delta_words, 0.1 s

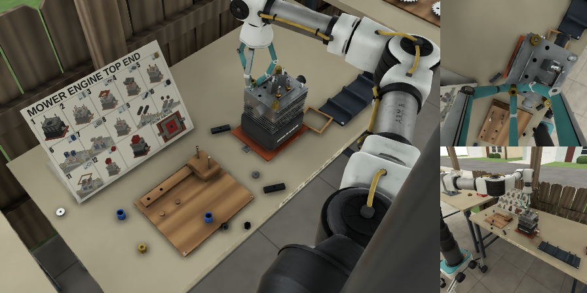R 91 808 867, 0 100 0, 61 0 -79, 13, tips 0 -14 198, 11 7 199, -11 6 199. Base. Camera 1024, 0 79 62, 100 0 0

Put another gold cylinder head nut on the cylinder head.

R down 3 tipaway 0 close 13t500510497i487492495m514492494 B500500500
